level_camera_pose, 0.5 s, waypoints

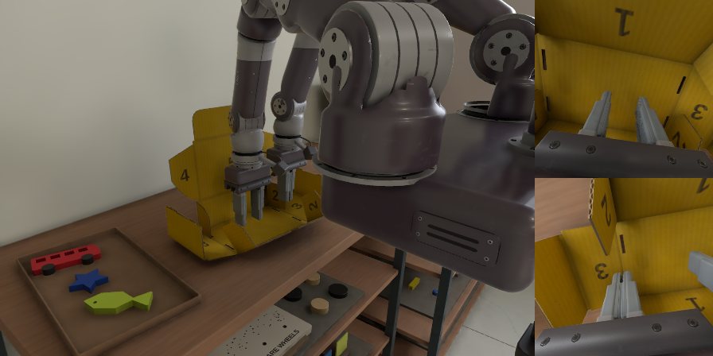R 45 378 919, -2 100 0, -72 -1 -70, 2. L -41 392 827, 1 100 0, -73 0 -68, 37. Base. Camera 428, 0 34 94, 100 0 0
R511595480498600500428499430002 L490598457501600500427500432037 B500500500

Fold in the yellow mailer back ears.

R511596480499600499428499430000 L487579441501600500427501432000
